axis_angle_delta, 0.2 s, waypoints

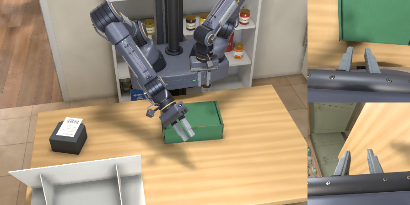R 583 -72 163, 67 42 -61, -39 -49 -78, 33. L 322 55 202, 0 0 -100, -10 -99 0, 24. Base. Camera 1670 -325 1218, -78 10 -62, 16 99 -5

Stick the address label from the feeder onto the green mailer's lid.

right position: 1.7 -6.8 -1.1; rotation: 0.26 0.04 -0.97 25.4
left position: 0.0 0.0 0.0
base: 0.0 0.0 0.0
